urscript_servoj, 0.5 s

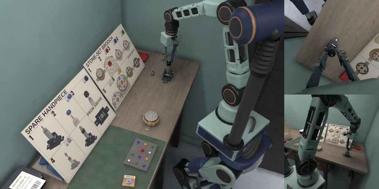R joints 9 16 7 104 -2 60 11, 484 -23 972, 0 0 -100, 21 98 0, 38. Torso joints 286. Camera -383 925 1914, 55 -47 -69, -66 -76 0
servoj([0.1560, 0.2840, 0.1231, 1.8097, -0.0345, 1.0483, 0.1928])
rq_move(184)
set_torso([0.286])

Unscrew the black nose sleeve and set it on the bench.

servoj([0.0066, 0.2818, -0.0513, 1.8111, 0.0166, 1.0453, 1.2595])
